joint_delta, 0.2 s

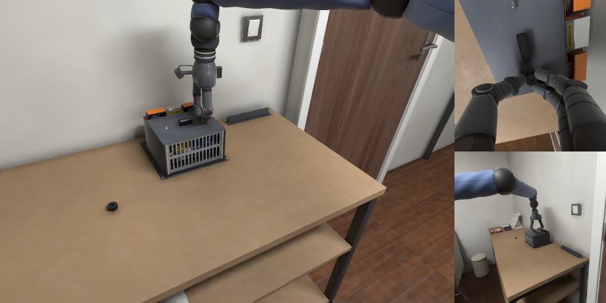R joints 95 20 -98 70 -84 3 157, 947 -114 945, 6 -1 -100, 95 -30 6, 14, tips 0 -19 176, 15 18 177, -15 16 178. Torso joints 691. Base. Camera 187 274 1388, 70 -44 -56, -51 -86 4

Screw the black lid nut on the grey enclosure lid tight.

R500494495493497501643486t500512495i500492497m500493497 T503 B500500500
